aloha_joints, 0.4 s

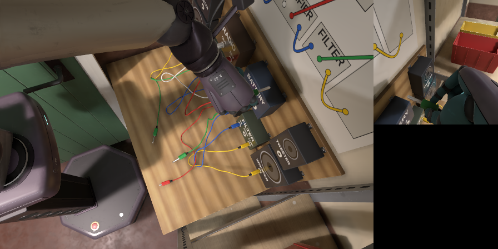R joints 19 22 26 98 113 -51 -38, 626 -93 437, 56 4 -83, 6 -100 -1, 2, tips 16 34 124, 16 57 126, 7 45 63, -10 43 56, -22 42 51. Torso joints 839. Base. Camera 404 -233 892, 15 27 -95, 92 -38 4
[0.340, 0.378, 0.459, 1.705, 1.966, -0.882, -0.669, 0.02, 0.016, 0.034, 0.124, 0.016, 0.057, 0.126, 0.007, 0.045, 0.063, -0.010, 0.043, 0.056, -0.022, 0.042, 0.051, 0.839, 0.000, 0.000, 0.000]

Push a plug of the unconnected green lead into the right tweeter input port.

[0.340, 0.378, 0.459, 1.705, 1.967, -0.882, -0.669, 0.00, 0.018, 0.044, 0.121, 0.017, 0.047, 0.122, 0.007, 0.045, 0.063, -0.011, 0.043, 0.056, -0.022, 0.042, 0.051, 0.839, 0.000, 0.000, 0.000]
